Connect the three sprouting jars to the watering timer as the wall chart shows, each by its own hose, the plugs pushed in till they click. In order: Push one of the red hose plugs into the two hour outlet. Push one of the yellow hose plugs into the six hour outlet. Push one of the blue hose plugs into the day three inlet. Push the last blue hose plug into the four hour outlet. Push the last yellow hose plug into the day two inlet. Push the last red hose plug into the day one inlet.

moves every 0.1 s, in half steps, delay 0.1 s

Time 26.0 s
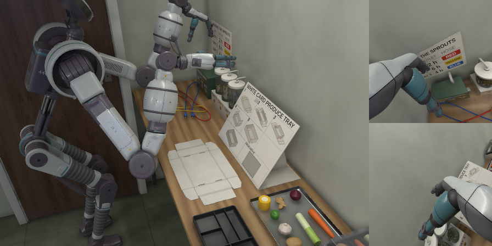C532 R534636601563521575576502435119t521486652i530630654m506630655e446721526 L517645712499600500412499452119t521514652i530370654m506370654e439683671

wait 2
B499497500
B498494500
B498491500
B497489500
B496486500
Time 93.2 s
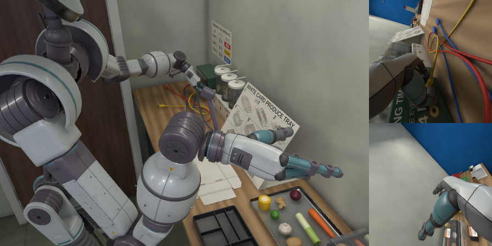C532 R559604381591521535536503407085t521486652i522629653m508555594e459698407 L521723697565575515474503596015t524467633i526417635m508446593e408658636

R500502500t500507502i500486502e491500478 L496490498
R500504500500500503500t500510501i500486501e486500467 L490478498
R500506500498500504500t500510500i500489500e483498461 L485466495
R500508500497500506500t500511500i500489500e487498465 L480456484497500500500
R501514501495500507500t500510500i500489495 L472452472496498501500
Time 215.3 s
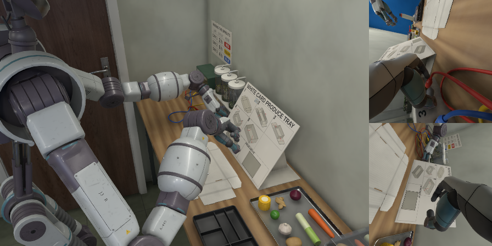C532 R544686501567574495512496599016t524533634i526584635m509554593e464685382 L543724618567573510484501599020t521472633i526417635m509445592e405669594

L497500500t502497500
Lt503496500
Lt503496500
Lt502497500
L500498503
L501496507t501500500i500501500
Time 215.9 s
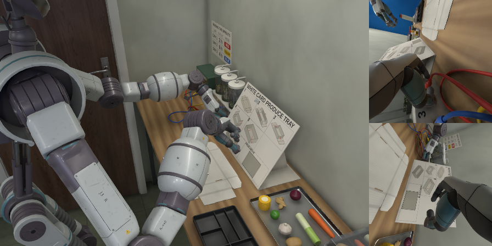C532 R544686501567574495512496599016t524533634i526584635m509554593e464685382 L542725618567573510485501599015t524467633i526417635m509446593e405669595

Lt500497500i500504500
Lt500496500
Li501504500
Lt500497500i500504500
Lt500498500i500504500
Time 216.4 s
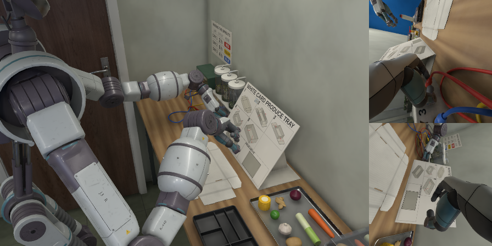C532 R544686501567574495512496599016t524533634i526584635m509554593e464685382 L542724619567573510485501599009t524463633i526422635m509446593e405669595

Lt500501500i500504501
Lt500503500i501504501
Lt500501500i500501500
Lt501491496i502507495m500500498
Lt502481492i503515491m500501496
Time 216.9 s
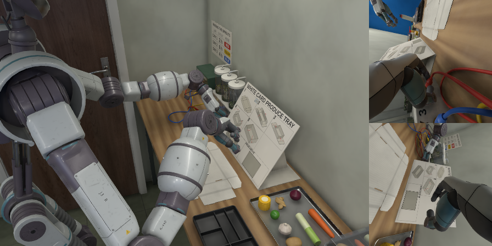C532 R544686501567574495512496599016t524533634i526584635m509554593e464685382 L542724619567573510485501599008t524464633i527426636m509446593e405669595

Lt503476488i504520487
Lt503478489m500500496
Lt503478490i503519489m500500496
Li503520489m500500496
Lt503477489i503521488m500500496
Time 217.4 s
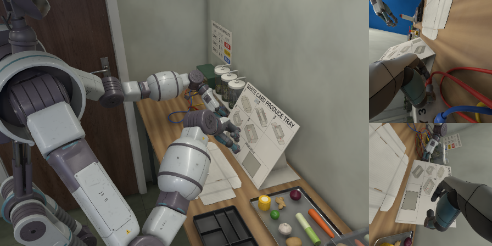C532 R544686501567574495512496599016t524533634i526584635m509554593e464685382 L542724619567574510485501599003t524460632i528427634m509446586e406669595

Lm500500496
Lm500500496
hold
Lt504477488m500499497
L502498496
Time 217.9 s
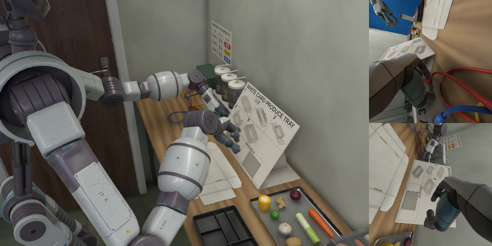C532 R544686501567574495512496599016t524533634i526584635m509554593e464685382 L542724619567573510484501599003t524460633i529428635m509446580e405669595

L502498493
L507498493
L512498495
L517498495
L524498497
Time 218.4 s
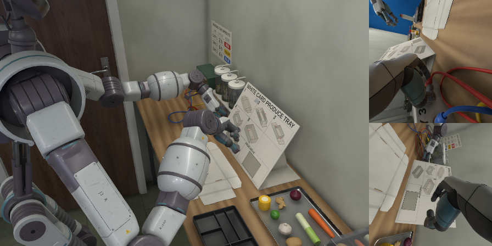C532 R544686502567574495512496599016t524533634i526584635m509554593e464685382 L543724619567574510484501599003t525460632i529428634m509445579e406668594

L528498498
L531496499
hold
hold
hold
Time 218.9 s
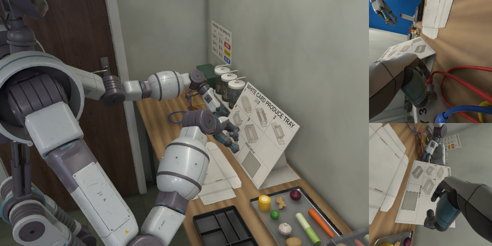C532 R543685501567574495512495599016t524533634i526584635m509554593e464685382 L544724619567574510484501599003t528460632i529428634m509445579e408667594

hold
L520498498
L513498496
L512498495
hold
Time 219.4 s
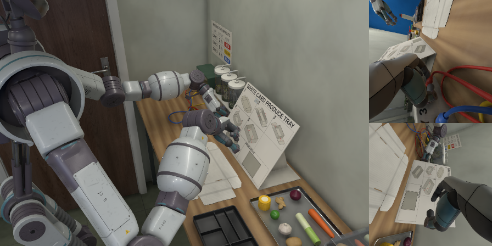C532 R544685501567574495512496599016t524533634i526584635m509554593e464685382 L544724619567573510484501599003t528460632i529428634m509445579e407668594

L522498494
L529498496
L534496499
L537496499
L535496500
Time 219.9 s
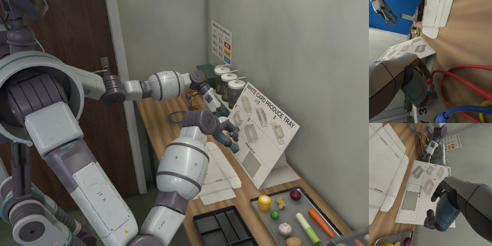C532 R543685501567574495512496599016t524533634i526584635m509554593e464685382 L545724619567573510484501599003t530460631i529428634m509445579e410666593

hold
hold
L524498497
hold
hold
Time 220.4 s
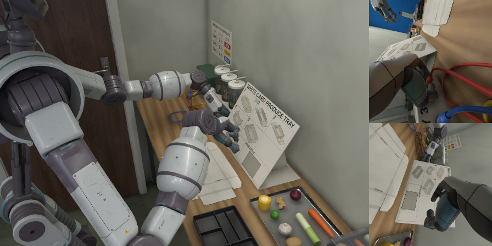C532 R543685501567574495512496599016t524533634i526584635m509554593e464685382 L546724619567573511483501598002t531459631i529428634m509445579e410667593

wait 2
L519498497
L512498495e513484505
L509498495e510486505
L506498495t498483493i501515491m500499499e510490502
Lt499494498i500506497m500499500e511492498
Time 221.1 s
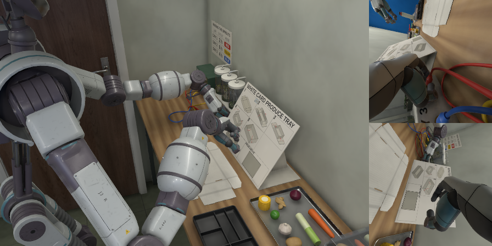C532 R544685501567574495512496599016t524533634i526584635m509554593e464685382 L545724619567573511483501599002t530459631i529428634m509445579e408667594

Lt501500500i501500500m500501500
Lt501501500i502500500m500501501
Li501499500
Lt499500500
Lt499502500i500497500
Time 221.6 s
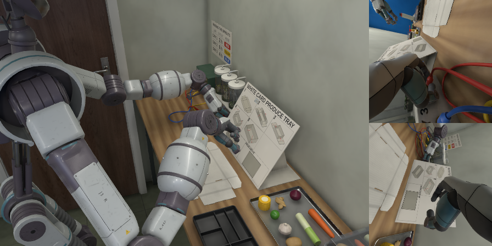C532 R544686501567574495512496599016t524533634i526584635m509554593e464685382 L545724619567573510484501599005t532462631i529427635m509445579e409666594

Lt497507501i499491500m500500504
Lt494508501i498491500m500500507
Lt491507502i497494501m500501509
L504500502t490506502m500500508
L501498501t490505502m500500506
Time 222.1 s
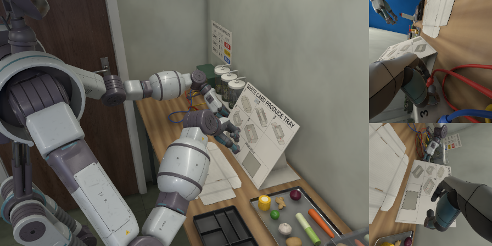C532 R544686501567574495512496599016t524533634i526584635m509554593e464685382 L545724618567573510484501599016t530468632i527418635m509446588e408667594

L496498501t489504502
L492496500t490504501m500500502
L490496498t491503501
L493496498t494502500
Lt496500500
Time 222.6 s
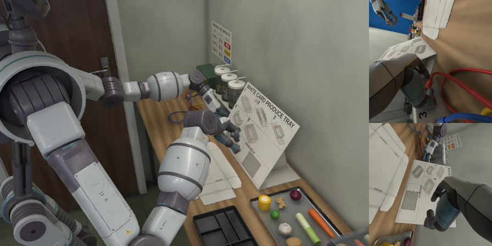C532 R544686501567574495512496599016t524533634i526584635m509554593e464685382 L543724618567573510484501599020t520472634i526417635m509446593e405669595

Lt499499500
Lt501498499
Lt502498499
L500498506t503498499
L498498510t503498499
Lt503499500
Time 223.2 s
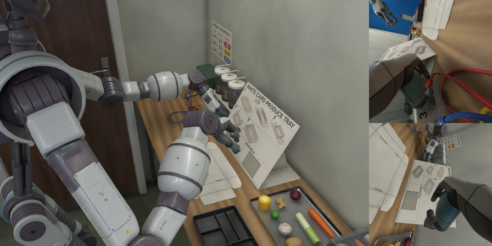C532 R544686501567574495512496599016t524533634i526584635m509554593e464685382 L543724618567573510484501599017t521469633i526417635m509446593e405668595

L498500504t503499500
Lt502498501
Lt501497500i500504500
Lt500495500i500505500
Li500505500
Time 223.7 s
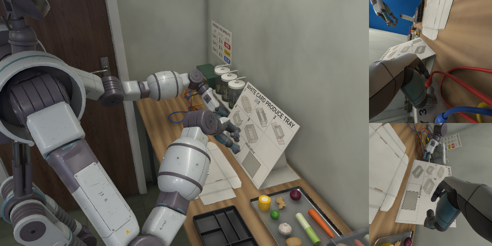C532 R544686501567574495512496599016t524533634i526584635m509554593e464685382 L542724619567573510485501599014t524467633i526419636m509446593e405668595

Lt500497500i501505500
Lt500498500i501505500
Lt500498500i501505500
Lt500497500i500501500
Lt500497498i500504497
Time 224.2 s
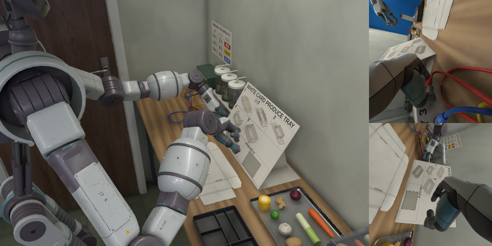C532 R544686501567574495512496599016t524533634i526584635m509554593e464685382 L542724619567573510485501599006t524462634i527426636m509446593e405668595

Lt501488494i502513493m500500497
Lt502480490i504520488m500501496
Lt503479489i505521487
Lt503476488i504522487m500500496
Lm500500496
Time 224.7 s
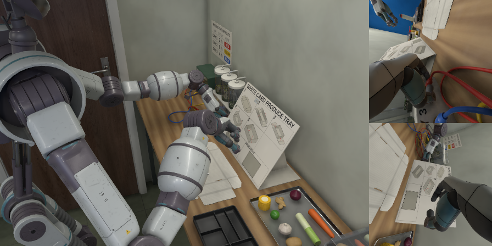C532 R544686501567574495512496599016t524533634i526584635m509554593e464685382 L542724619567573510484501599004t524461633i527428635m509447588e405668595

Lm500500496
Lm500500496
hold
Li503522486m500500496
hold
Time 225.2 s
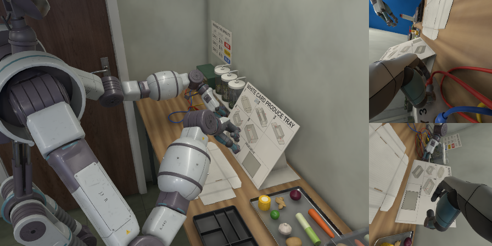C532 R544686501567574495512496599016t524533634i526584635m509554593e464685382 L542724619567573510484501599003t524461633i528428635m509446582e405668595

hold
L500500497m500499498
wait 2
L502500496t504476487m500498499
L503500494
L507500493
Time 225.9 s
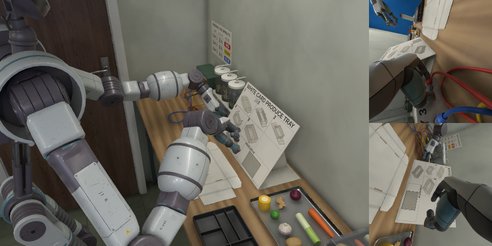C532 R544686502567574495512496599016t524533634i526584635m509554593e464685382 L542724619567573510484501599005t524461633i528428635m509444578e405668595

L514500495
L520500495
L526498498
L527496500
L530496500
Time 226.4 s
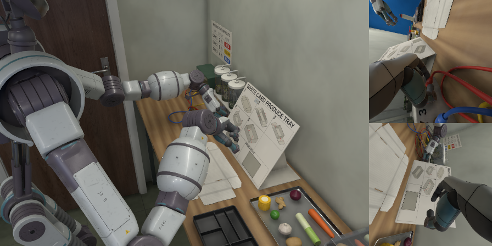C532 R543685501567574495512496599016t524533634i526584635m509554593e464685382 L544724619567574510484501599004t527461632i528428634m509444578e408667595

hold
Lt500477489
hold
hold
L525498501
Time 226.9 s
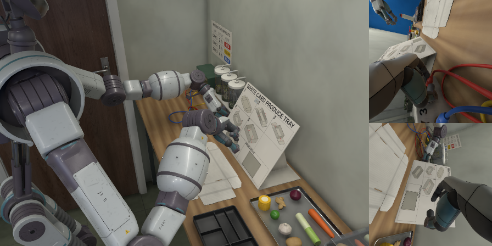C532 R543685501567574495512495599016t524533634i526584635m509554593e465685382 L544724619567573510485501599004t529461632i528428634m509444578e409666594

L530498500
L531498501
L528500501
hold
hold
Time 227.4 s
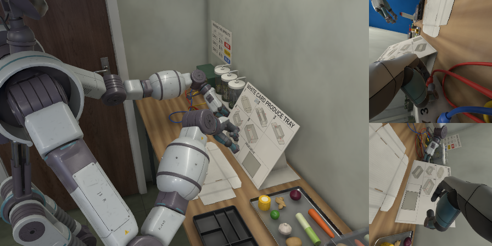C532 R543685501567574495512495599016t524533634i526584635m509554593e464685382 L545724619567573511483501599004t531461632i528429634m509444578e410666594

hold
L518500499
L511500498
L506500497
L499500496
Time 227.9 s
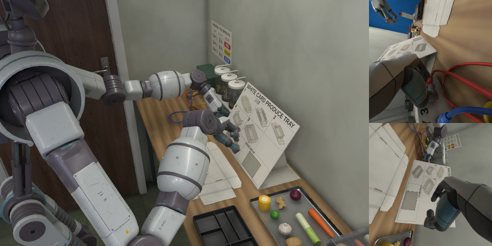C532 R544685501567574495512496599016t524533634i526584635m509554593e464685382 L545724619567573511483501599004t530461632i528429634m509444578e408667594

L499498496
hold
hold
hold
L502498496
L499498496
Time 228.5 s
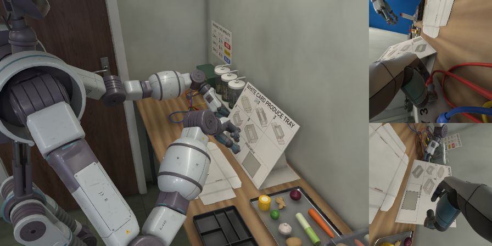C532 R544686501567574495512496599016t524533634i526584635m509554593e464685382 L545724619567573510484501599004t529461633i528429634m509444578e408667594

hold
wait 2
L502498496t500488494i502512494
L503498497500500500500t500500499i500501500
L504498499t500501500i500499500
hold
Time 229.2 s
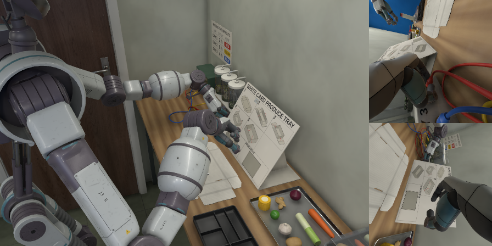C532 R544686501567574495512496599016t524533634i526584635m509554593e464685382 L545724619567573510484502599006t529462633i527428635m509444578e408667594

Lt499500500i500499500
Lt499501500
Lt499504500i499495500m500500501
Lt497508501i498489499m500501506
L503500500t495508501i498491500m500502509
Lt493506500i499495500m500502509
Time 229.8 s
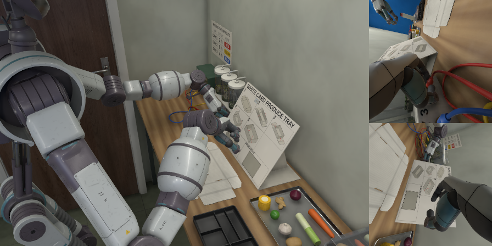C532 R544686501567574495512496599016t524533634i526584635m509554593e464685382 L545724618567573510484501599014t529467633i526419634m509445582e408667594

L501494501t493505500m500500507
L500486503t493504500m500500506
L493470501t493503500
L486456497
L471446492t495501500
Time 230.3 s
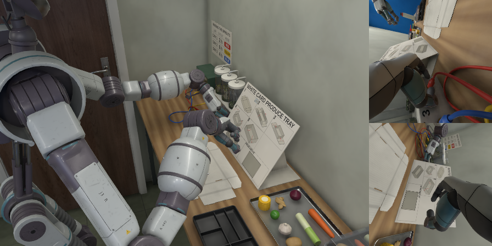C532 R544686502567574495512496599016t524533634i526584635m509554593e465685382 L544720618567573510483502599019t523471633i526417635m509446592e404669596

L454442485t498504500i499496500
L436440483500500500500t503506501i499492500
L422440480t502508507i498490503e408524536
L409444475t500509512i498490508
L401448472t498505510i498494508
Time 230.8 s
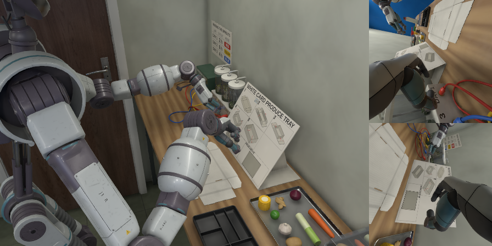C532 R544686501567574495512495599016t524533634i526584635m509554593e464685382 L529705614567573511483501599031t522478637i524408637m509446593e384674604

L398450471t499502504i499496506
L401450472
L412456475
L426464478t502500499
L447476486
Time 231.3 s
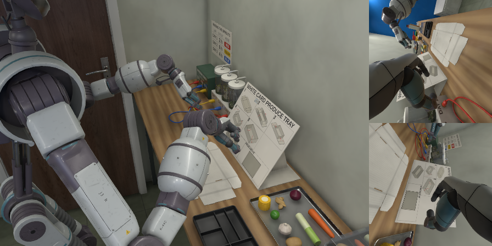C532 R544686501567574495512495599016t524533634i526584635m509554593e464685382 L505693606567573511483501599037t521482644i523402645m509446593e361677609

L468482491
L485492495
hold
hold
hold
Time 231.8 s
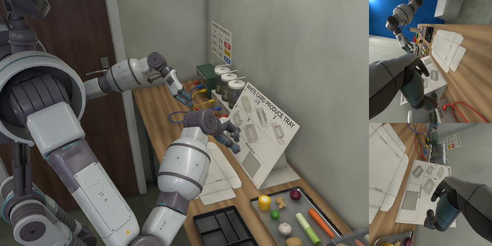C532 R544686501567574495512496599016t524533634i526584635m509554593e464685382 L499690605567573510483501599038t523482643i523402645m509446593e356677610

hold
hold
hold
hold
hold
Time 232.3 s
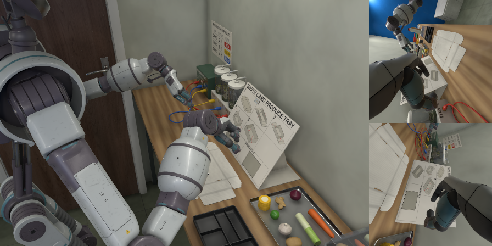C532 R544686501567574495512496599016t524533634i526584635m509554593e464685382 L499690605567573510484501599038t523482643i523402645m509446593e356677610

hold
hold
hold
hold
hold
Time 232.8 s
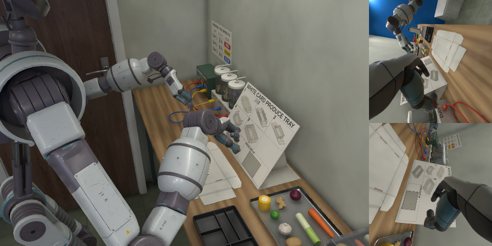C532 R544686501567574495512496599016t524533634i526584635m509554593e464685382 L499690605567573510484501599038t523482643i523402645m509446593e356677610

done
